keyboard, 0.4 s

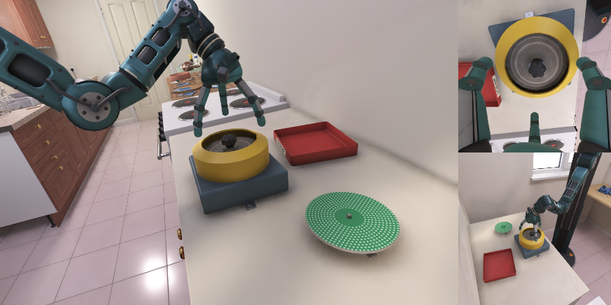R -32 196 567, -1 100 -1, -91 0 41, 148, tips 0 -84 153, 73 42 153, -73 42 153. Base. Camera 1263, -7 45 89, 99 15 0

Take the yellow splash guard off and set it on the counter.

> a2 r1 s3 B -3 0 0.0
